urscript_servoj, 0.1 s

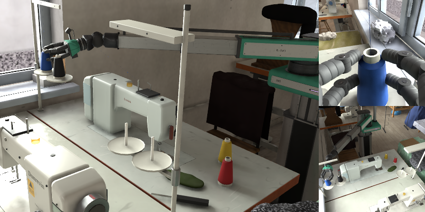R joints 44 245 279 66 -32 21, 1007 -754 306, 95 -24 -21, -24 -97 0, 24, tips 18 -20 146, 18 20 146, -18 23 146, -18 -23 146. Torso joints 829. Camera 1787 816 735, -64 -67 -37, -73 68 4
servoj([0.7651, 0.245, 0.279, 1.1566, -0.5581, 0.3584])
rq_move(206)
set_thumb([0.018, -0.020, 0.146])
set_index([0.018, 0.020, 0.146])
set_middle([-0.018, 0.023, 0.146])
set_ring([-0.018, -0.023, 0.146])
set_torso([0.829])

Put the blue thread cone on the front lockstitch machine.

servoj([0.7647, 0.245, 0.279, 1.1625, -0.5566, 0.3539])
rq_move(236)
set_thumb([0.018, -0.009, 0.142])
set_index([0.018, 0.004, 0.140])
set_middle([-0.018, 0.006, 0.141])
set_ring([-0.018, -0.005, 0.141])
set_torso([0.850])
